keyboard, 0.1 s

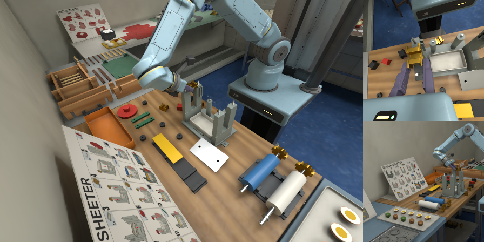R 9 353 534, 61 63 48, 62 0 -78, 27. Base. Camera 539, -4 70 71, 100 6 0

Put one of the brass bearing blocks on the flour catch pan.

> f9 x27
